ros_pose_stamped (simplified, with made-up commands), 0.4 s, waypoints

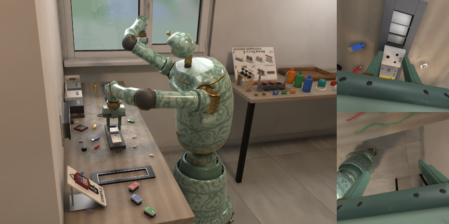R 254 -570 295, 0 0 -100, 0 -100 0, 110. L 521 13 55, 1 0 -100, -100 0 -1, 44. Base. Camera 714 1463 789, -29 -87 -40, -95 29 5
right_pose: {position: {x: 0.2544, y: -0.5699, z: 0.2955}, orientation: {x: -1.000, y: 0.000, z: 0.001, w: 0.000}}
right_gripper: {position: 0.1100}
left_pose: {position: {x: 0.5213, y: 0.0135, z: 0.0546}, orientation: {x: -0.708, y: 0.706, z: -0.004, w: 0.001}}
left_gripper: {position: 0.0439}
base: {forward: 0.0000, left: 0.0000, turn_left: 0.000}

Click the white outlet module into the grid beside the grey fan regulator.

right_pose: {position: {x: 0.2542, y: -0.5698, z: 0.2956}, orientation: {x: -1.000, y: 0.000, z: 0.000, w: 0.000}}
left_pose: {position: {x: 0.5216, y: 0.0138, z: 0.0441}, orientation: {x: -0.708, y: 0.706, z: -0.004, w: 0.001}}
left_gripper: {position: 0.0358}
